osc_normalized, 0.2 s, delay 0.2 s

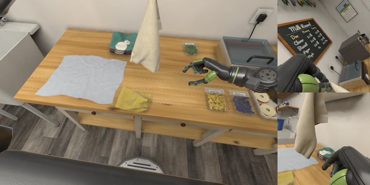R 471 -141 1028, -3 70 -71, 72 51 47, 25, tips 15 19 124, 15 74 125, 6 44 74, -10 40 66, -22 39 59. L 528 40 1299, 24 -53 -81, -31 75 -58, 0, tips 15 -42 126, 16 -56 127, 7 -45 63, -10 -43 56, -22 -41 51. Base. Head 8 56. Camera 106 9 1427, 55 8 -83, 14 -99 0

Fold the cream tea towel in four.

[-0.004, 0.025, -0.006, 0.080, 0.122, -0.024, 0.49, 0.000, 0.000, 0.000, 0.000, 0.000, 0.000, 0.000, 0.000, 0.000, 0.000, 0.000, 0.000, 0.000, 0.000, 0.000, -0.029, 0.004, -0.005, 0.014, -0.011, -0.193, 1.00, 0.000, 0.000, 0.000, 0.000, 0.000, 0.000, 0.000, 0.000, 0.000, 0.000, 0.000, 0.000, 0.000, 0.000, 0.000, 0.000, 0.000, 0.000, 0.000, 0.000]
